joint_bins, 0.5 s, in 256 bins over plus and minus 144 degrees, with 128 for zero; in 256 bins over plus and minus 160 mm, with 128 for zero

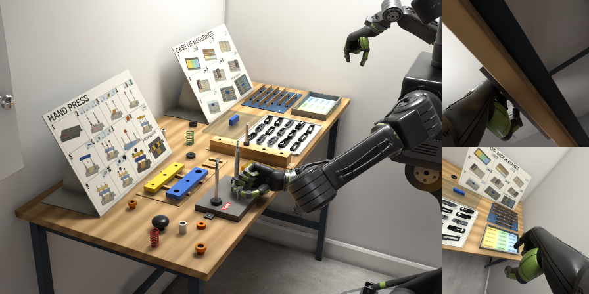R joints 118 98 -86 129 79 -93 48, 343 -420 231, 0 1 -100, 94 -34 0, 27, tips 15 18 125, 15 76 126, 7 44 74, -10 40 66, -21 39 60. L joints 57 53 -104 120 -34 -107 26, 455 337 47, 40 92 -2, -92 40 -6, 0, tips 18 -36 106, 21 -53 108, 7 -45 63, -10 -43 56, -22 -42 51. Torso joints 342. Base. Camera -90 1571 828, 39 -81 -43, -90 -44 2

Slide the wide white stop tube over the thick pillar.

128 128 128 128 128 128 128 72 128 128 128 128 128 128 128 128 128 128 128 128 128 128 128 128 128 128 127 128 128 128 0 128 128 128 128 128 128 128 128 128 128 128 128 128 128 128 128 128 128 128
